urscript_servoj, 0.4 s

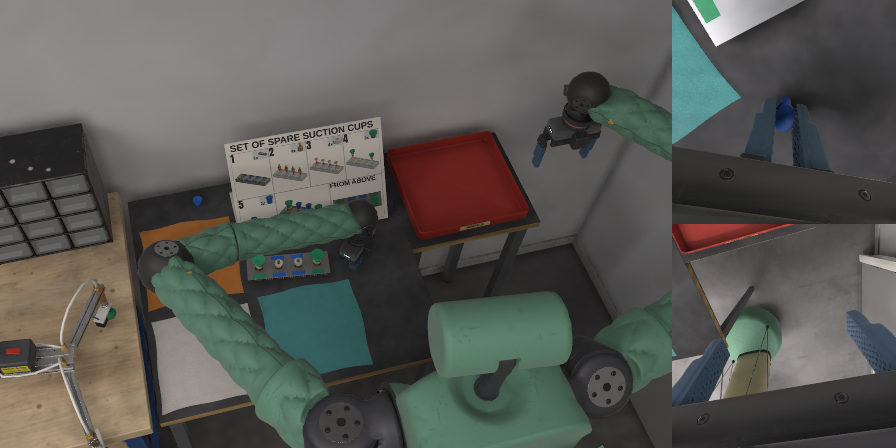R joints 132 74 -114 120 -72 99 -135, 600 -434 1269, 0 0 -100, 0 -100 0, 110. L joints 83 32 -103 111 77 -76 126, 664 20 879, 0 0 -100, 70 -71 0, 16. Torso joints 735. Base. Camera -329 409 2602, 54 -18 -82, -26 -96 4
servoj([2.3050, 1.2911, -1.9918, 2.0948, -1.2650, 1.7215, -2.3565]) # right
rq_move(0) # right
servoj([1.4454, 0.5527, -1.8008, 1.9326, 1.3522, -1.3266, 2.1981]) # left
rq_move(218) # left
set_torso([0.735])
set_base([0.000, 0.000, 0.0000])

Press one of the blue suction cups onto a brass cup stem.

servoj([1.5098, 0.5731, -1.7730, 1.9695, 1.4219, -1.3673, 2.1960]) # left
rq_move(255) # left
set_base([0.000, 0.000, -0.0001])
